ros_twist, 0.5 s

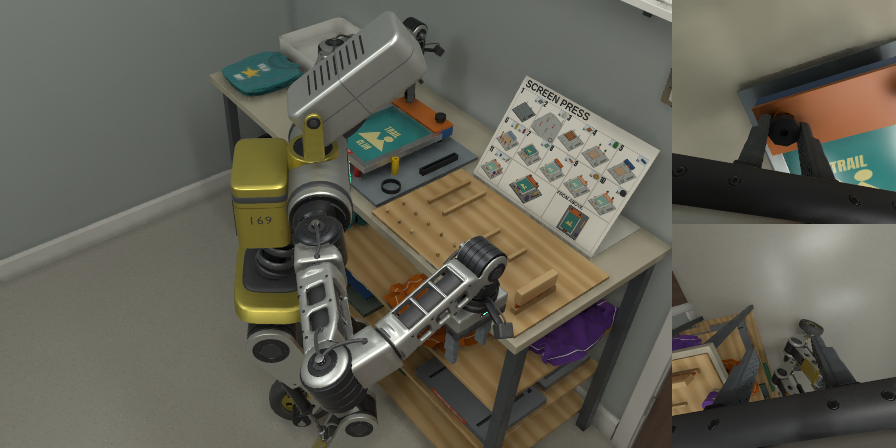R 298 -389 1056, 0 0 -100, -83 -56 0, 60. L 328 692 899, 0 0 -100, 4 -100 0, 31. Base. Camera 52 -1179 2051, 2 75 -66, 100 -3 -1

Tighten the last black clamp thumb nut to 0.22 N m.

right_twist: {linear: {x: 0.000, y: 0.000, z: 0.000}, angular: {x: 0.00, y: 0.00, z: 0.00}}
right_gripper: {position: 0.060}
left_twist: {linear: {x: -0.001, y: -0.002, z: 0.000}, angular: {x: 0.00, y: 0.00, z: -1.67}}
left_gripper: {position: 0.026}
cmd_vel: {linear: {x: 0.000, y: 0.000}, angular: {z: 0.000}}
